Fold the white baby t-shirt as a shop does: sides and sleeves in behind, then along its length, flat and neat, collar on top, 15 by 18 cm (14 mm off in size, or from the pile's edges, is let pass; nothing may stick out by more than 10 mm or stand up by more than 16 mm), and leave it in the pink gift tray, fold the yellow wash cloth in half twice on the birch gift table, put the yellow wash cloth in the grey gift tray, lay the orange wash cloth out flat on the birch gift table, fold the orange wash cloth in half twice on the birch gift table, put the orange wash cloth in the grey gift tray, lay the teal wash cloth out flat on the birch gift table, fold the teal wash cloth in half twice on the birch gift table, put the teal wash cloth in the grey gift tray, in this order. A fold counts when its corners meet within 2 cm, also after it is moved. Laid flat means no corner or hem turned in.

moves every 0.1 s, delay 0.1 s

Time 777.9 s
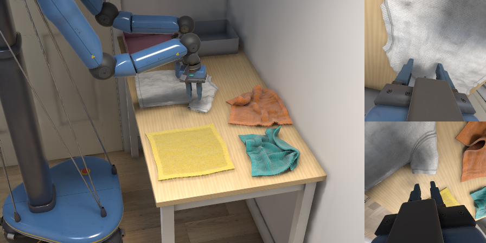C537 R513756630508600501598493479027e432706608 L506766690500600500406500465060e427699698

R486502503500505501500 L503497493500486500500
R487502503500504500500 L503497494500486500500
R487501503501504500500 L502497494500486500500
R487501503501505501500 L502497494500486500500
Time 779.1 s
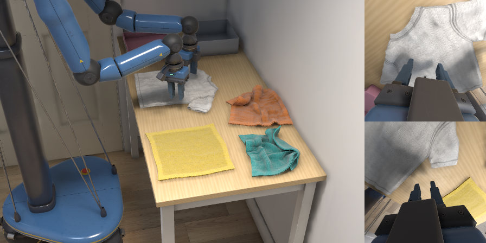C537 R496757634506600500591495460027e418711606 L509763681500600500447500415060e431695695

R487502503500505501500 L503499494500486500500
R487501503500504501500 L503498494500486500500
R487501503500504500500 L502498494500486500500
R486502503500505500500 L502499494499486500500
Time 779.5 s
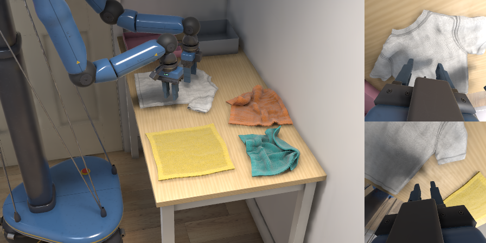C537 R490758636504600500588496453027e415712605 L510762679500600500467500406060e432694693

R487501503501505501500 L502499494499486500500
R487501503501505501500 L502499495500486500500
R487502502500504501500 L502499495500486500500
R487501503500504501500 L502499494500486500500
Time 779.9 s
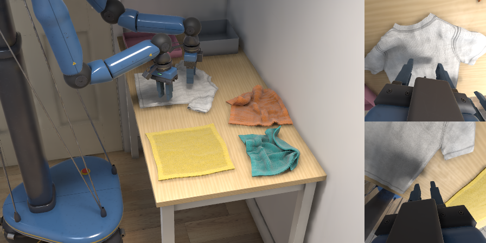C537 R484759637504600500585497447027e410712604 L511762676500600499488499401060e434693692

R487501503500505501500 L502499494500486500500
R486501503500505501500 L502499495500486500500
R487501503500504500500 L501499495500486500500
R487501503500504500500 L501499495500486500500
